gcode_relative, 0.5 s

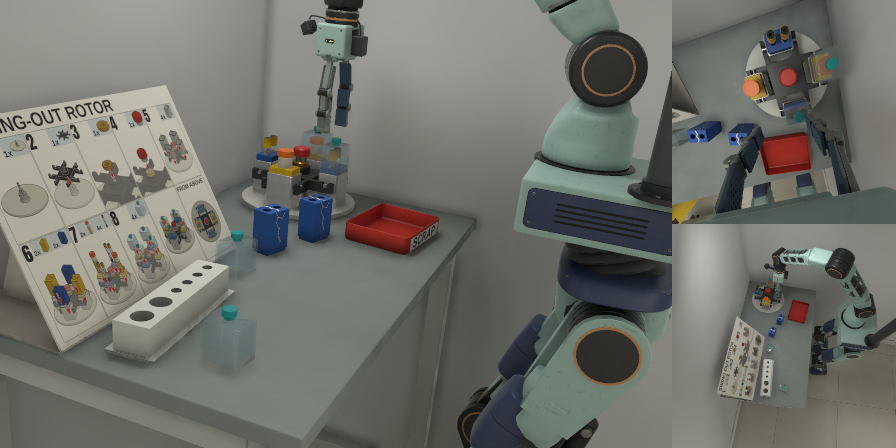R 511 -152 198, 0 0 -100, -3 -100 0, 74. Base. Camera -4 1139 468, 33 -88 -33, -92 -38 9

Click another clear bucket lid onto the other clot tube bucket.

G91 G1 X0.6 Y130.0 Z-22.5 A-0.2 B-0.2 C-2.1 S73.6
